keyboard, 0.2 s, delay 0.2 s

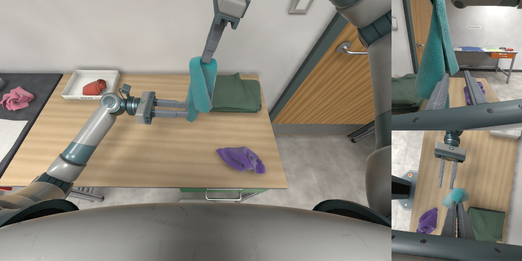R 32 294 416, -25 97 0, 1 0 100, 4. L -39 478 365, 99 10 -1, 1 -17 -98, 37. Base. Head 0 60. Camera 1510, 0 87 50, 100 0 0

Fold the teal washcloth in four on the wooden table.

R> x4 L> d4 w1
